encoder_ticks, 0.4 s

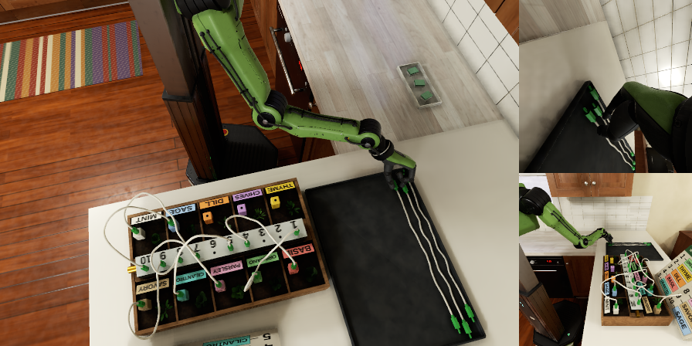R joints 26 18 66 -44 -27, 650 -386 958, 17 -55 -82, 97 26 3, 6, tips 15 32 124, 15 62 125, 7 44 74, -10 40 66. Torso joints 873. Base. Camera 294 -851 1934, -7 43 -90, 99 12 -2
2340,2251,2801,1544,1737,6,15,32,124,15,62,125,7,44,74,-10,40,66,873,0,0,2048

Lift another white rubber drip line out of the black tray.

2344,2249,2783,1566,1736,6,15,32,124,15,62,125,7,43,74,-10,40,67,873,0,0,2048
